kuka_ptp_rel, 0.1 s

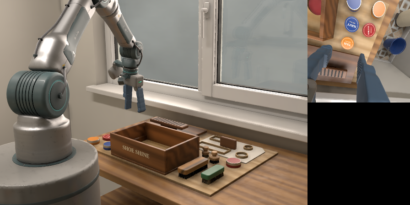R joints -22 43 89 8 45 17, 600 263 139, 0 11 -99, 1 99 11, 68. Torso joints 155. Base. Camera -485 -916 578, 70 67 -26, 68 -73 -2

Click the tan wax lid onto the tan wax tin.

PTP_REL {A1 0.00, A2 -0.06, A3 -0.09, A4 -0.02, A5 0.15, A6 0.04}
SET_torso({t1 -9.4})
